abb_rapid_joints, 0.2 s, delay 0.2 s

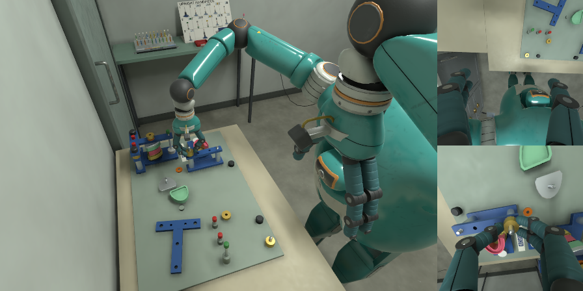R joints 116 84 -105 104 105 -72 47, 479 -328 108, 0 0 -100, 99 -12 0, 18, tips 0 -18 145, 12 18 146, -12 17 147. L joints 128 66 -55 106 -51 115 -7, 343 146 406, 0 0 -100, 0 -100 0, 126, tips 0 75 145, 12 -74 147, -12 -74 147. Torso joints 443. Base. Camera 565 336 707, -21 -72 -66, -95 30 -2
T_ROB_R: MoveAbsJ [115.6,83.5,-104.8,104.2,104.5,-71.7,46.5], vmax, fine, tool0;
T_ROB_R: g_MoveTo 18.4;
T_ROB_R: Set_thumb [0.0,-18.0,145.3];
T_ROB_R: Set_index [11.5,17.7,146.0];
T_ROB_R: Set_middle [-11.5,17.4,146.7];
T_ROB_L: MoveAbsJ [128.1,65.8,-54.5,106.3,-51.1,115.2,-6.7], vmax, fine, tool0;
T_ROB_L: g_MoveTo 126.1;
T_ROB_L: Set_thumb [0.0,75.1,145.4];
T_ROB_L: Set_index [11.5,-74.0,146.6];
T_ROB_L: Set_middle [-11.5,-74.0,146.5];
Set_torso [443.1];
Set_base [0.0,0.0,0.0];

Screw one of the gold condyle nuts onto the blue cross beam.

T_ROB_R: MoveAbsJ [117.5,82.4,-108.5,103.9,105.4,-69.8,101.4], vmax, fine, tool0;
T_ROB_R: g_MoveTo 3.6;
T_ROB_R: Set_thumb [0.0,-6.0,141.1];
T_ROB_R: Set_index [11.5,8.2,142.5];
T_ROB_R: Set_middle [-11.5,6.7,142.8];
T_ROB_L: MoveAbsJ [127.5,65.8,-54.7,106.5,-51.3,114.9,-6.9], vmax, fine, tool0;
Set_torso [445.1];
Set_base [-0.1,0.0,0.0];
